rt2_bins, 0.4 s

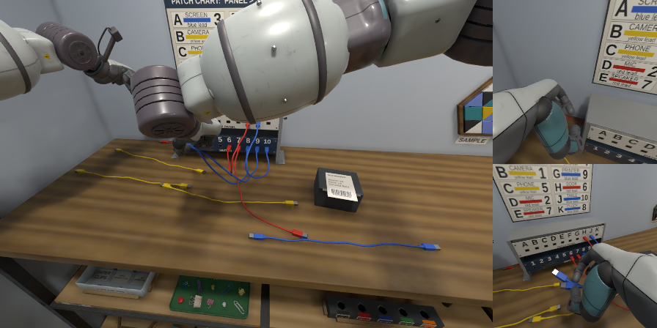R 751 97 184, 39 36 -84, 67 -74 -1, 3, tips 24 39 134, 30 68 138, 9 55 78. L 979 256 251, 19 -53 -83, -94 -34 -1, 14, tips 24 -34 133, 26 -82 135, 9 -54 93. Base. Head -5 34. Camera 264 -7 455, 83 -7 -56, -9 -100 0

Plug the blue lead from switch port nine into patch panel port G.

0 149 104 128 128 128 71 255 128 128 128 128 128 128 128 128 128 128 128 128 128 128 128 225 128 128 128 128 128 128 128 128 128 128 128 128 128 128
